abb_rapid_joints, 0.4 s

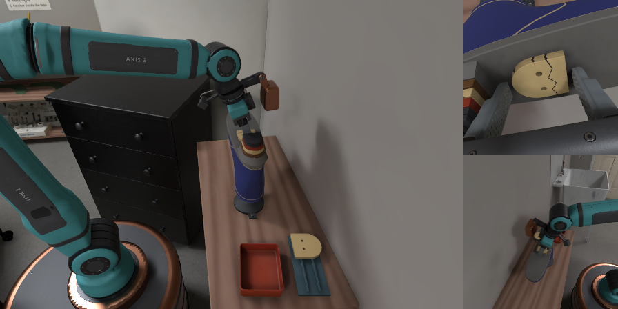R joints -12 -16 118 -5 59 15, 552 84 228, 34 -1 -94, 3 100 0, 68. Camera 389 -580 672, 14 78 -61, 98 -17 0
MoveAbsJ [-11.7,-16.4,117.8,-5.3,59.1,15.4], vmax, fine, tool0;
g_MoveTo 67.7;

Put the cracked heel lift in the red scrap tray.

MoveAbsJ [-11.7,-16.3,117.8,-5.3,59.1,15.4], vmax, fine, tool0;
g_MoveTo 29.4;
